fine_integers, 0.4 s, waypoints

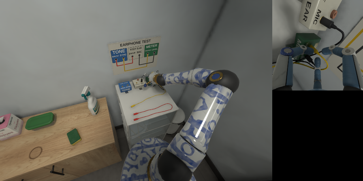R 700 -89 70, 80 5 -60, 60 0 80, 25, tips 0 -20 133, 18 11 133, -18 10 133. Base. Head -9 48. Camera 18 139 693, 66 -10 -74, -16 -99 0
69970,-8884,7039,16528,17023,8818,2470,0,-1995,13316,1752,1059,13271,-1793,1019,13273,0,0,0,-1560,8396

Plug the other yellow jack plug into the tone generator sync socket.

68906,-8912,7548,16529,17023,8816,2403,0,-2044,13351,1769,964,13274,-1803,1018,13291,-2,4,3,-1589,8390
